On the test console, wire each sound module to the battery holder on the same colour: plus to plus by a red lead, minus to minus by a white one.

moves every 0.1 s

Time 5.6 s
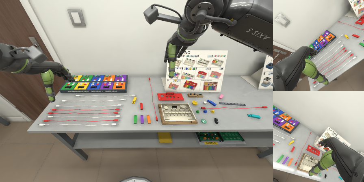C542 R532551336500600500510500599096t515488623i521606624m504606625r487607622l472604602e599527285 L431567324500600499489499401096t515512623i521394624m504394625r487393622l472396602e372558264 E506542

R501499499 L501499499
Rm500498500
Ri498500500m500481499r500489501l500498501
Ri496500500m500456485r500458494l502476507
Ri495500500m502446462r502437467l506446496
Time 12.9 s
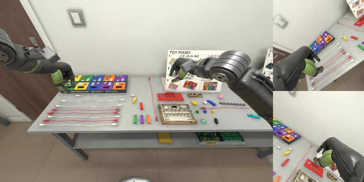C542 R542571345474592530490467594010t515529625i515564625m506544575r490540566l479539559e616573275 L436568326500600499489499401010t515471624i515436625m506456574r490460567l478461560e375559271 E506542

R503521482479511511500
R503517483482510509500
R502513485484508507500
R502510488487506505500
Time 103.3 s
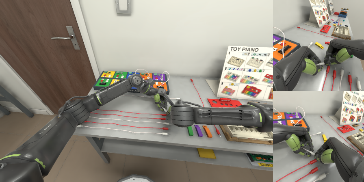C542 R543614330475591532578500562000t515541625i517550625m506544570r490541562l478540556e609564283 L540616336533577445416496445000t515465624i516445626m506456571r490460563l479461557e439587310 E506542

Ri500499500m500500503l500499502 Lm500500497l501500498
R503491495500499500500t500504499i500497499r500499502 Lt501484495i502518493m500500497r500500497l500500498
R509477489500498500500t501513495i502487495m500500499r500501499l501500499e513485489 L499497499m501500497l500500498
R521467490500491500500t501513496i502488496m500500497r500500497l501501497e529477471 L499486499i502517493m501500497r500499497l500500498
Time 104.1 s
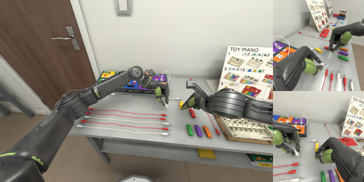C542 R560598327466592519550501586000t514542624i518552626m506543570r490541562l479540556e629554255 L540603337532578447416498446001t514466625i516445626m507456564r490458557l478459552e438579312 E506542

R540473506500470499500t502508498i500492497m500500497l501501498 L491476521517511502500m500499500
R539474506500471500500t501500500i497502500m500500497l500501498 L490483526521513502500
R538476506500471500500t501500500m500500502r500500501l500499501 L489487526523513502500
R532479504500475499500t501505498i500496499r500500502l500499502 L489489526524513502500
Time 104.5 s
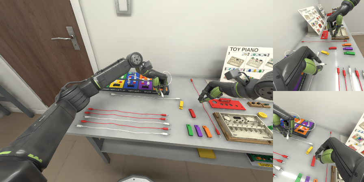C542 R577588329462592503510501600000t513541625i517552626m506543567r490541560l478541554e633553238 L535596348522592467407508463001t513466625i517446626m507455564r490458557l478459552e441572314 E506542

R518486502501485499500t502505498m500500502r500500501l501499501 L488490527525514502500
Rm500501500 L488490528525515503500t502490497
R499499498500499500500m500500499 L487490528526515503500t502488497i501512496
Rm500500499 L487490528527515502500t502491497i501510496r500499500
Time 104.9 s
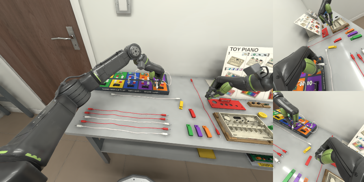C542 R582584330462593499496500600000t513541624i517551626m506544569r490541561l479540555e634553237 L531593361514599498402514489001t513466625i516445626m507455564r490458557l478459552e443567315 E506542

L487491529527515502500
Rl500501500 L487491529526515503500
L486492529526515503500t502490497i501509497e499493501
L487497527525514503500e496496500
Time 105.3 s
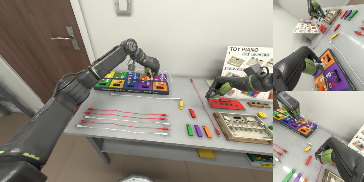C542 R582584329462593499496500600000t513541624i517551626m506544568r490541561l479540555e634553237 L525589376515593533402510516001t513467624i516446626m507455564r490457557l478459552e443564316 E506542

Ri501497499 L488508523521512502500t503489497i502510497
L491518517516509501500t502490498
Rt501504498 L494526510509504501500i502510497
Rt501502499i500500499m500500501l500499500 L498524503
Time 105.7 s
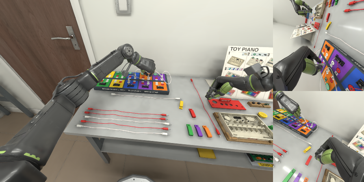C542 R582584329462593499496500600000t513540624i518550625m506544568r490541561l479540555e634553237 L522596384518584551405502530001t513466625i517446626m507455564r490457557l478459552e442568315 E506542

Rm500500502r500500501l500499501 L500514499
Rr500500502
Rm500500502l501500502
hold
hold
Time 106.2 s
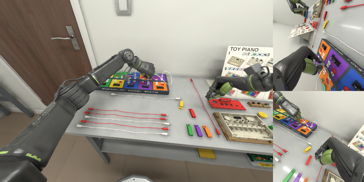C542 R582584329462593499496500600000t513539624i518549625m506544571r490540563l479540557e634553237 L522600384518584552405502530001t513466625i517446626m507455564r490457557l478459552e442570315 E506542

Rr500499500
hold
Ri500502500
hold
Rt501503499
hold
hold
hold
hold
hold
hold
Rl500500499
Rm500500499
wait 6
Rt501503498
hold
Rt501504499i501501500
Rt501505499m500500499r500501499l500500499
Ri500501500r500501498 L499501498499501497500
Rm500500499 L498504498498500494500
